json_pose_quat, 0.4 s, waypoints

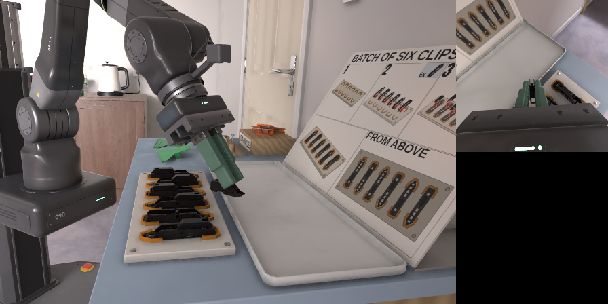R 682 -166 69, 61 -5 -79, -8 -100 0, 10. Camera 867 -558 214, -42 87 -24, 89 44 4
{"arm": {"position": [0.682, -0.166, 0.069], "rotation": [0.013, 0.945, -0.038, 0.324], "gripper": 0.010}}

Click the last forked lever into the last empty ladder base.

{"arm": {"position": [0.646, -0.200, 0.065], "rotation": [-0.061, 0.929, 0.179, 0.317], "gripper": 0.000}}
